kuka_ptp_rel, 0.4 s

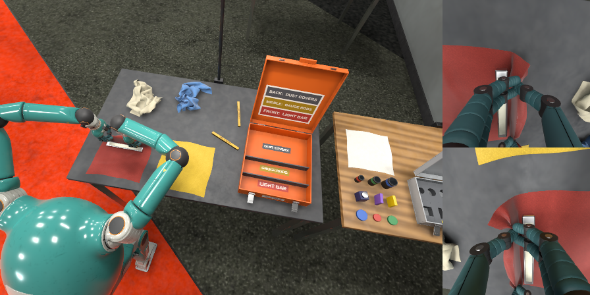R joints 124 56 -74 104 92 -91 -104, 527 -77 58, 15 -1 -99, -99 -1 -15, 0, tips 0 -5 145, 12 2 147, -12 3 146. L joints 150 55 -111 105 -72 66 73, 529 81 58, 16 0 -99, 99 2 16, 0, tips 0 3 145, 12 -1 145, -12 -4 146. Torso joints 316. Base. Camera 38 -569 1124, 46 5 -89, 19 -98 5

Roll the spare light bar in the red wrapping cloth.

R: PTP_REL {A1 0.57, A2 1.27, A3 0.77, A4 4.64, A5 -0.31, A6 -0.19, A7 3.89}
L: PTP_REL {A1 1.83, A2 1.36, A3 0.20, A4 4.22, A5 -1.26, A6 -0.31, A7 3.47}
L: GRIP(0.1)
